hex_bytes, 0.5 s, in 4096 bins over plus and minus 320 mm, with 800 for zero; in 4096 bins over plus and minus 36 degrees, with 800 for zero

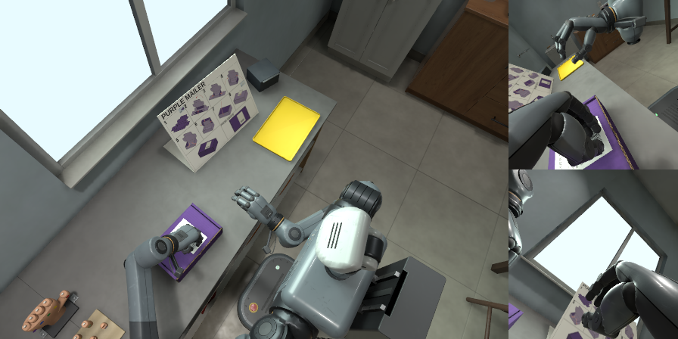R 11 1055 395, -67 51 54, -40 -86 31, 17, tips 17 30 123, 25 64 125, 6 64 124, -14 64 121. L -141 1131 252, 7 100 -6, -60 -1 -80, 13, tips 17 -33 123, 25 -60 125, 6 -65 127, -14 -61 121. Camera 1232, 6 90 44, 100 -6 0

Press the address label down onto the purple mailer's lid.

7F78028008007FF801C838017EC8008038167FE8008167FF7FE8138008018027E7800800802DBF8018117FC8017EB8018008117EE8037EA7FE
